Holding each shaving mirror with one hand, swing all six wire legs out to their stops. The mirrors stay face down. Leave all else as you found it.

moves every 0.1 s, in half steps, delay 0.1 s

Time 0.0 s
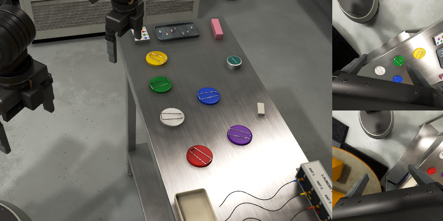C547 R447665386500600500548500587110e377601366 L484696487500600500548500588110e434615524

hold
R500506500 L500506500
R500520500e500518500 L500520500e500518500
R500536500e500536500 L500536500e500536500
R499548498e500546500 L500546500e500548500
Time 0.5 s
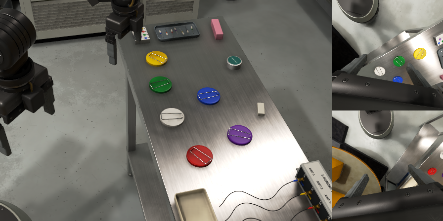C547 R447669386500600500548500587110e377604366 L484700487500600500548500587110e434619524

R500548500e501546497 L499548498e501548502
R500542500e500544500 L499542498e500542500
R500526500e497534505 L500526500e497530497
hold
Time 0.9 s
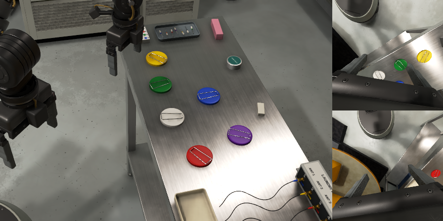C547 R447678386500600500548500587110e377613366 L485709487500600500548500587110e434627524

hold
hold
hold
hold
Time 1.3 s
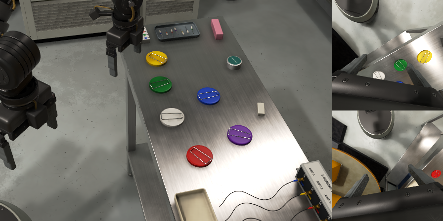C547 R447678386500600500548500587110e377613367 L485709487500600500548500588110e434627524

R508510512509510495460 L512504524500500500476
R519520527518522492460 L525510551
R529528539530534488460e526518418 L542516579
R534530546540540487460e530528398 L555520598
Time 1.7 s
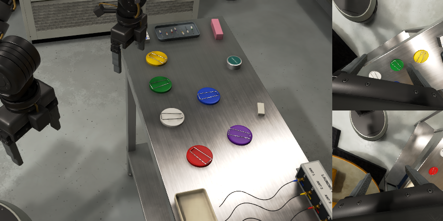C547 R450681391505599511560488579080e380615358 L489710496500600499549501587094e435630526

R534528548547544489460e534542384 L560522613
R531524545549546490463e537556387 L560524615
R531522543551546494500e540570390 L560530613
R528520541552544498500e540582397 L554542602
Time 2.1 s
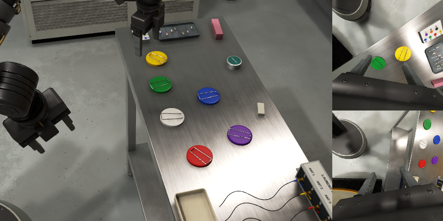C547 R457687400519590539579462549052e388626336 L501716519499600499548501587086e439635528

R530520541555540501500 L537552568
R527520539556540503500 L517558534
R527518538557536507500 L505538509
R525516538557534509500
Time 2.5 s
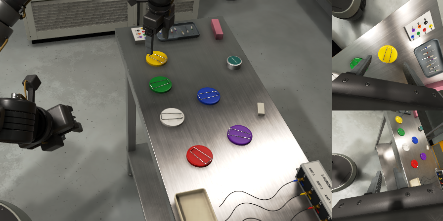C547 R463691409531572563588454509033e395644319 L506726529499600499548501588086e444642529

R524516536560530510500 L499500498
R526516536561528512500
R529518537562524516500
R527518539560520516500
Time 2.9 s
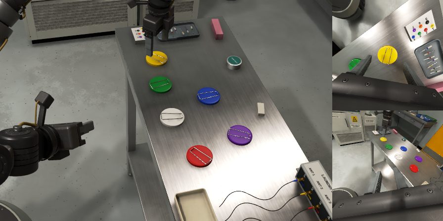C547 R468694416540545580591467473033e401667311 L506726528500600500548500588086e444642529

R528520541562516518500
R528522541561514518500
R528522535551510515500
R523518531539506510500
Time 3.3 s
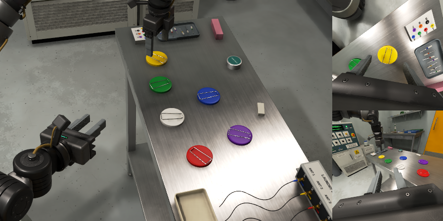C547 R474698424545516588589494456033e406694312 L506726528500600500548500588086e444642529

R512510519523502505500
hold
hold
hold
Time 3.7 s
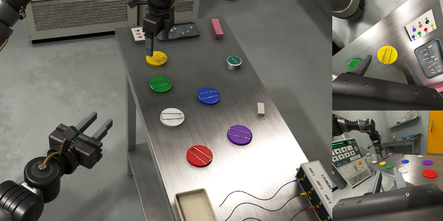C547 R476700426545509589589500455033e406701315 L506726529500600500548500588086e444642529

hold
L500522500500502500500
L498544501
L498554501500502500500
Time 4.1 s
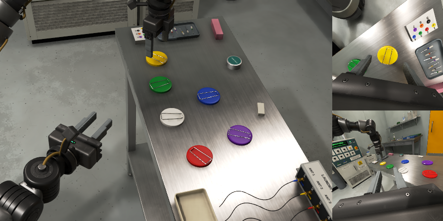C547 R475700426545509589589500455033e406701315 L506728528500600500549500587086e444642530

L500546500500502500500
L499534498
L499522498
L498512501
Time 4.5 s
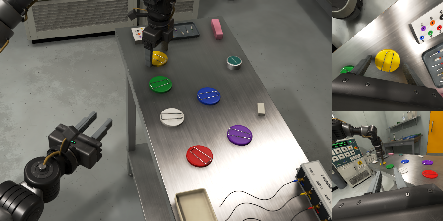C547 R476700426545509589589500455033e406701315 L506738528500600500550500587086e446648533

hold
hold
L500498500500500500460
L500498500500500500460
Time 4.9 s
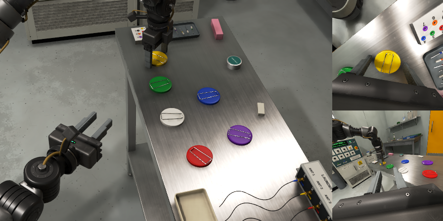C547 R476700427545509589589500455033e406701315 L506738529500600500550500587086e446649533

L500498500500500500460
L500500500500500500460
L500500500500500500490
L499500498500500500490
L499500498500500500490
hold
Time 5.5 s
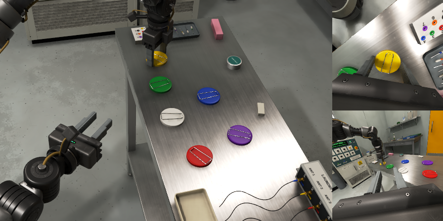C547 R476700427545509589589500455033e406701315 L506738528500600500550500587068e446649533

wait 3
L500472500
L500442500500504500500
L499408498500518500500
R497498499 L496390493500532500500
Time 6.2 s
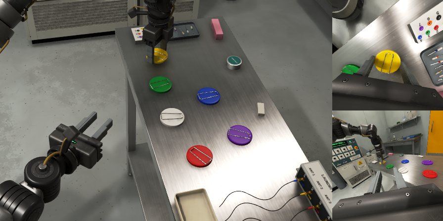C547 R476700427545509589589500455033e406701315 L506731529500600500552500585068e444643530

L490390470502542499500
L483410440502546499500
L475444411501550502500
L472474394499554503500
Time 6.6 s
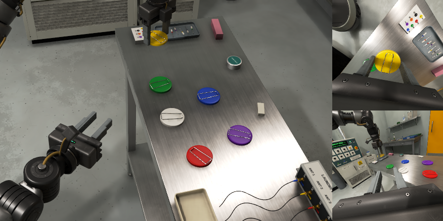C547 R475700427545509589589500455033e406701315 L504711520501600501575499566068e439630522

L470492388498556501500
L469496386498556501500
L470498388498556501500e504488480
L469498386500556500500e515498481
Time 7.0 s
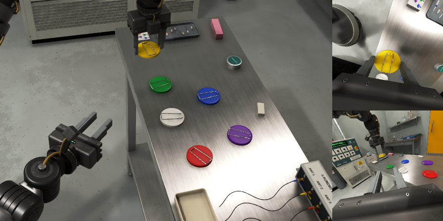C547 R476700427545509589589500455033e406701315 L499709501500600500593500537068e438626518

R500500500 L472498387498556501500e518500477
L471498385498556501500e524500469
L469498384498554501500e525498460
L468496382500552500500e529500455
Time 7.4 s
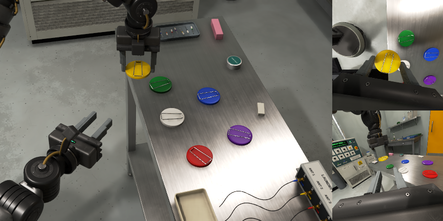C547 R476700427545509589589500455033e406701315 L492708475500600501600500493068e442625511

L468496382498548501500e532502450
L471498385498542501500e535508447
L475498403498532501500e528504449
L480498426498522501500
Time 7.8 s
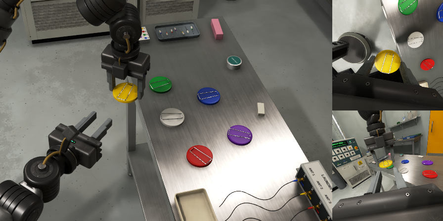C547 R475700427545509589589500455033e406701315 L486708451500600501592500461068e449625500

L488498458498512501500
hold
hold
hold
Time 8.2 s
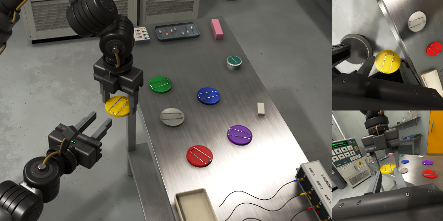C547 R475700427545509589589500455033e406701315 L484707444500600501589500455068e449625496

hold
R509502522
R520506544
R525510557
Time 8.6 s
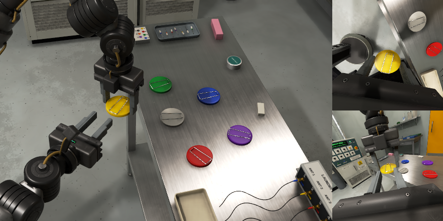C547 R477700429545509589589500455033e408701319 L484707444500600500589500455068e449625496

R524512549499500498500
R514514531
R506516513
R501512504
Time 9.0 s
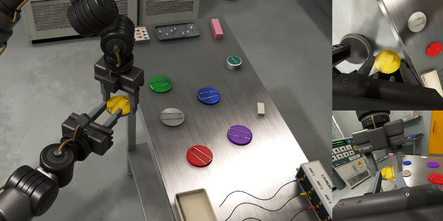C547 R481703438545509589589499455033e411703326 L484708444500600500589500455068e449625496

hold
R500502500
R500502500500500500467
hold
